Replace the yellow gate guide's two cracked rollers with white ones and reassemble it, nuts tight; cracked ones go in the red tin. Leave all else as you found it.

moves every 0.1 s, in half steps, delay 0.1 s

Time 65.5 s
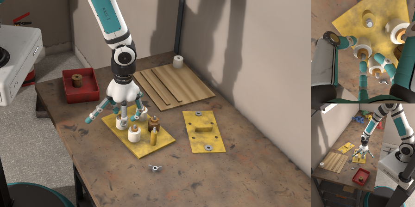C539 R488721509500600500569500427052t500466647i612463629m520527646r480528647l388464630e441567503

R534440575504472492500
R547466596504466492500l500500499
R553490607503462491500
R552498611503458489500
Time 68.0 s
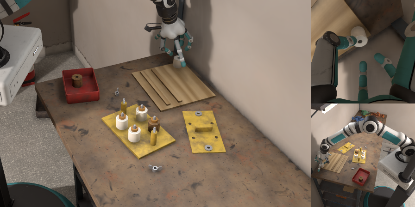C539 R537714609530594516583466544052t500466647i613463629m520527646r480528647l387463629e451600545

R506530498
R504544499
R499546498
R497542499
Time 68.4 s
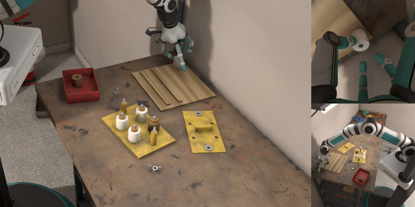C539 R539720609530594516583466544052t500466647i613463629m520527646r480528647l387463629e453604546

R497530499
R497514499
hold
hold
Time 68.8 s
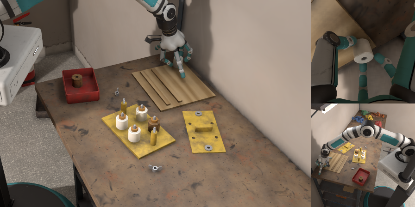C539 R538727609530594516583466544052t500466647i613463629m520527646r480528647l387463629e454609547

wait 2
Rt500502500m499499500r501498500
Rt500505500m497497500r503496500
Rt500508500m495494500r505493500
Rt500510500m494492500r506491500
Rt500504500m497495500r503496500
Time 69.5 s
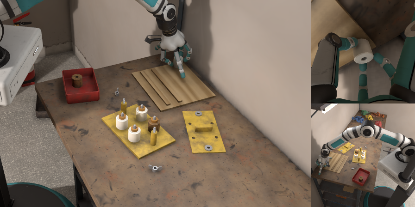C539 R538727609530594516583466544043t500471647i613463629m517524646r482524647l387463629e454609547

Rt500503498i499500501m499499499r502497498l501501501
Rt500507496i496501503m498497497r504495496l504501504
Rt500507496i494502506l507502506
Rt500508497i494502505m497496498r504494497
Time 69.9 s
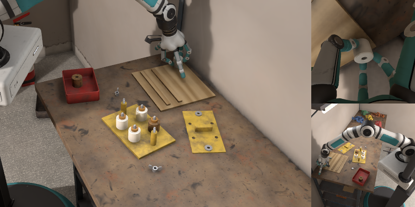C539 R538727609530594516583466544037t500474647i611464631m516522646r484522647l388464630e454609547

Ri494502505l506502505
Ri494502505l506502505
Rt500507497i494502505l506502505
Ri494502504l506502504
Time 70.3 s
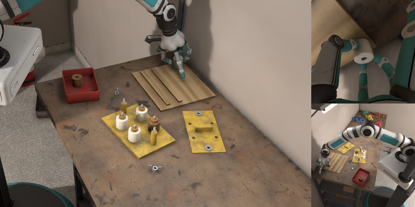C539 R538727609530594516583466544037t500474647i604466637m516521646r485522646l396466637e454609547

R497494497i497501502l503501502
R489484491
R475474483i497501502l503501502
R450472470
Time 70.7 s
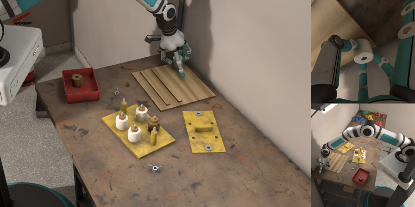C539 R538726609530594516583466544037t500474647i599468640m516521646r484522646l401468640e454607547

R427478457
R408484445
R397490438
R392492435498498501500t500508496m496496498r504493497
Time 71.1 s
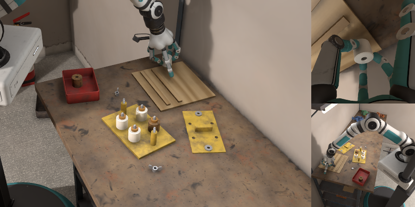C539 R524722601531594517583465543037t500474647i596469642m516521646r484522646l404469642e447592543

R392494435t500507497r503494498
R394494436t500508496r504493497
R402496440t500508497r504494498
R421498453t500507497m497496499
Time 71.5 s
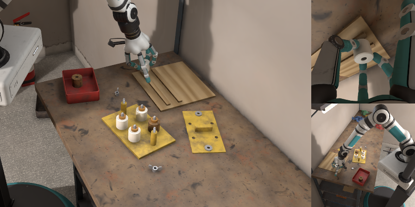C539 R501721587531594516583465544037t500475646i596469642m515522646r484522646l404469642e438578538

R442502465
R453504472
R458506476
R468508481
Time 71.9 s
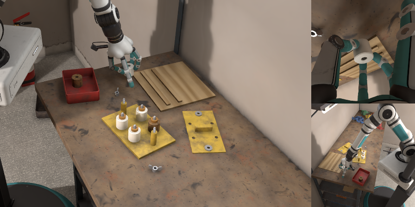C539 R487721579530594516583466545037t500474646i596469642m515522646r484522647l404469642e432572536

R476514485
R484512491
R492504494
hold
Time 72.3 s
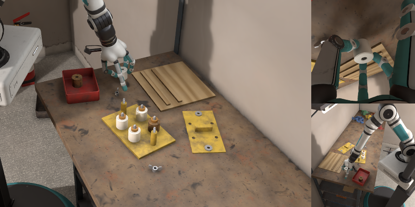C539 R482723576530594516583466545037t500474646i596469642m515522646r484522647l404469642e432572536

hold
hold
hold
R497512499
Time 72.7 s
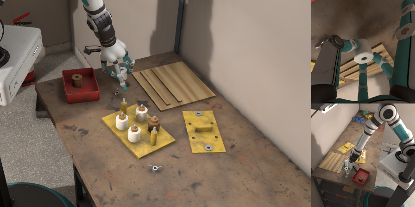C539 R482723576530594516583466544037t500474646i596469642m515522646r484522647l404469642e432572536

R498524501
R498528501
R497524499
hold
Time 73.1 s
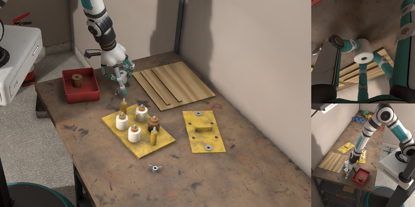C539 R482728576530594516583466545037t500474646i596469642m515522646r484522647l404469642e434575538

R497502497
hold
hold
Rt500505498m498497498r504496498
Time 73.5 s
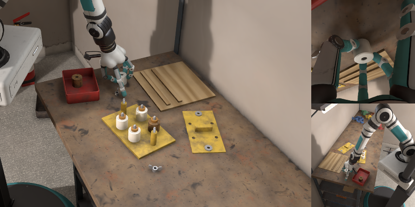C539 R482729576530594516583466545037t500474646i596469642m515522646r484522647l404469642e435576539

R499498498t500502499m499499499r501498499
Rt500499500m500501500r499500500
Rm500501500r499501500
Rt500499500m501501500
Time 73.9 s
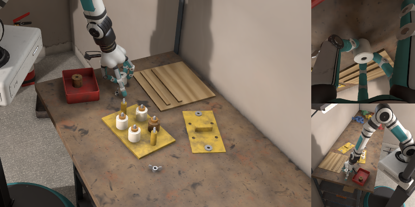C539 R482729576530594516583466544039t500473647i596469642m515522646r483522647l404469642e435576539

Rm501501500r500501500
Rt500497500m502502500r498502500
Rt500494500i505498496m504505500r497505500l495498496
Ri509497494m503504500l491497494
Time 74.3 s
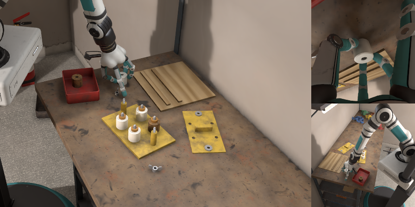C539 R482729576530594516583466544043t500471647i596469642m517524646r482524647l404469642e435576539

Ri513496490r499503500l487496490
Rm501501500l490497492
Ri507498494l492498493
R497496499i505499496r500500499
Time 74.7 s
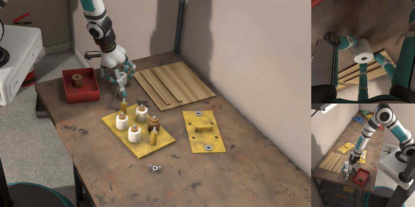C539 R482729576530594516583466544052t500466647i608465633m519527646r480528647l391465633e435576539

R497484499i504499497l497499497
R497472497
R499466496
R500468494500502500500
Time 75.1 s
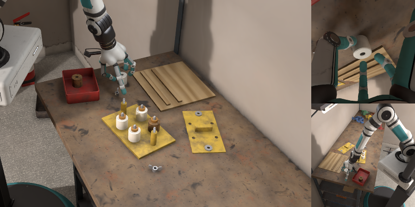C539 R482725576530594516583466544052t500466647i612464630m520528646r480528646l388464629e433574538

R499470492499504503500
R501470491
R501470491501502502500
R500470494501502502500i502499498
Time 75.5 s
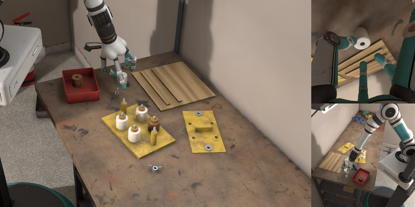C539 R483719575530594515584466543052t500466647i611464631m520528646r480528646l388463629e430570534

R500472494501502502500
R504472486499504504500
R514472466500508506500
R521474451501512508500
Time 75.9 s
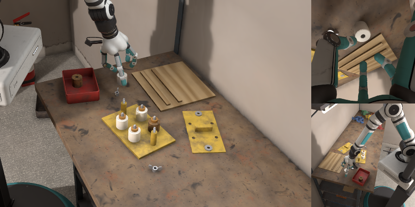C539 R484713571528595515586469539052t500466647i613463629m520528646r480528646l388463629e427565528

R525476443501512508500
R533484428499518511500
R543492408499524515500
R551498394498528518500
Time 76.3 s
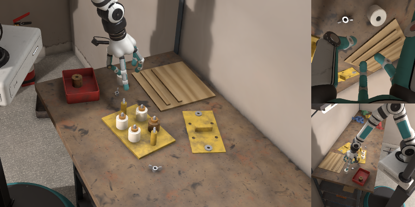C539 R492709556521597511593477527052t500466647i613463629m520528646r480528646l388463629e430564520

R552502390496530518500
R550504390496532518500
R550502392495532516500
R551502394494530515500
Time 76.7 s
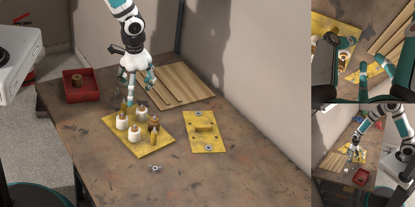C539 R501710536511599507599489508052t500466647i613463629m520528646r480528646l388463629e436565513

R547502396494526513500
R542502406493520511500
R535502421494516508500
R526502440496512506500
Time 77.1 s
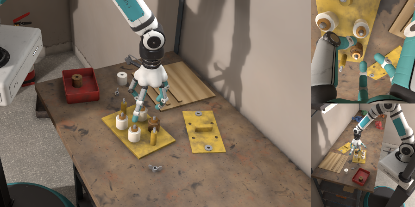C539 R511711515502600502600498491052t500466647i613463629m520528646r480528646l388463629e444570504

R520500458
R511500475498502501500
R503498489
R497498497
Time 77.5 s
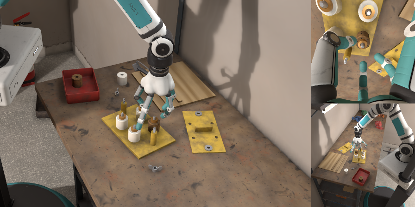C539 R515712507499600500599501486052t500466647i613463629m520528646r480528646l388463629e448572501

hold
hold
R497510499
R497526499
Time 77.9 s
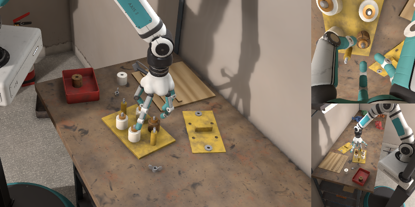C539 R515712507500600500599500486052t500466647i613463629m520528646r480528646l388463629e448572501

R497542499
R497550499
R497546499
R497536499
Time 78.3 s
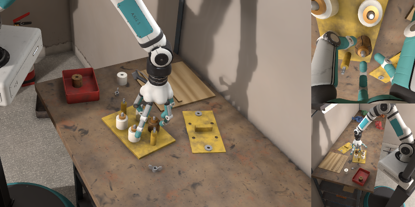C539 R515721507499600500599501486052t500466647i613463629m520528646r480528646l388463629e452577501

R497520499
hold
hold
R497498499t500501500
Rt500505500m498497500r502497500
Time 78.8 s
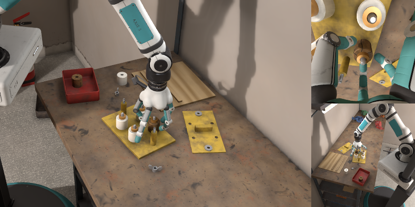C539 R515725507500600500599500486052t500467647i613463629m520528646r480528646l388463629e455580501

Rt500508500m496494500r504494500
Rt500510500m494491500r505492500
Rt500506500m493490500r506491500
Rm497496500r503496500
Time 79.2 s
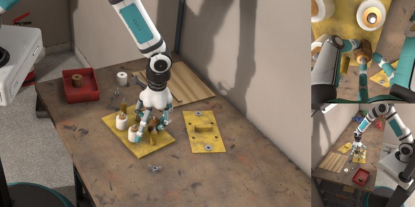C539 R515725507500600500599500486037t500475647i613463629m515522647r484522647l388463629e455580501

Rt500507497i499500501m498497498r503496498l501500501
Rt500516492i496501503m494491494r507491494l504501504
Rt500522487i493502506m489485490r511486490l506502505
Rt500522487i494502505m489484490r511485490l506502505
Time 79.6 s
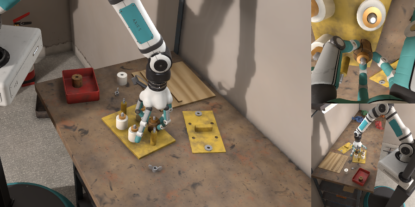C539 R515725507500600500599500486034t500477646i609464632m515520647r485521647l391464632e455580501

Rt500521488i494502505l506502505
Rt500520489i494502505l506502505
Ri494502505l506502504
Ri494502504l506502504
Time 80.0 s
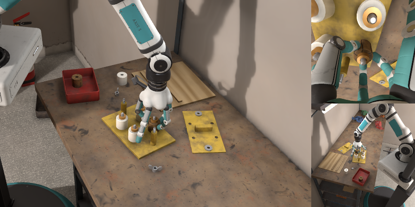C539 R515725507500600500599500486033t500477646i603466637m514520647r485521646l397466637e455580501

R499482498i495502503l506502504
R499462498l507502504
R497432499i496502503l507502504
R497406499500498500500i495502503
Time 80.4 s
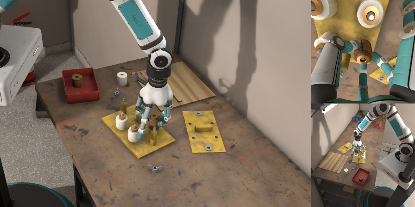C539 R515720507500600500599500486033t500477646i598468641m514520647r485521646l405469642e453578501

R485394507500490500500l504502502
R466394518500480500500i499500501m489484490
R440422535500472500500i499500500l503501501
R413464550500468500500i500500499
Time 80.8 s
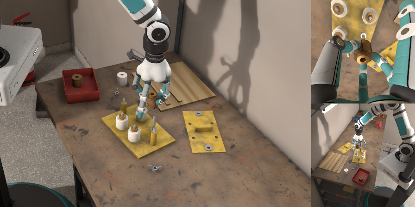C539 R510699510501600500600499497033t500477646i595469643m514520647r485521646l410471645e440566501

R400500561501462502500i502499499
R398518562501458502500i498500501
R398528560501458502500i498501501
R396530560500456500500i501500499
